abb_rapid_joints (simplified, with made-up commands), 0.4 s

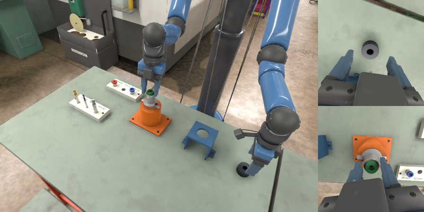R joints -18 34 80 0 -105 0, 628 -43 187, 16 5 -99, 30 -95 0, 41. L joints 19 36 58 0 -94 81, 611 401 81, 0 0 -100, 98 18 0, 76. Torso joints 805. Base. Camera 1095 318 694, -59 -40 -71, -59 81 3
T_ROB_R: MoveAbsJ [-17.6,34.0,80.4,-0.2,-105.0,0.0], v10, fine, tool0;
T_ROB_R: g_MoveTo 40.8;
T_ROB_L: MoveAbsJ [19.3,36.0,58.4,0.0,-94.3,81.4], v10, fine, tool0;
T_ROB_L: g_MoveTo 76.2;
Set_torso [805.4];
Set_base [0.0,0.0,0.0];

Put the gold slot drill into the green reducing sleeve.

T_ROB_R: MoveAbsJ [-17.2,34.4,81.6,-0.1,-106.6,-0.4], v30, fine, tool0;
T_ROB_L: MoveAbsJ [19.3,35.9,58.6,0.0,-94.3,81.3], v10, fine, tool0;
Set_base [0.1,0.0,0.0];
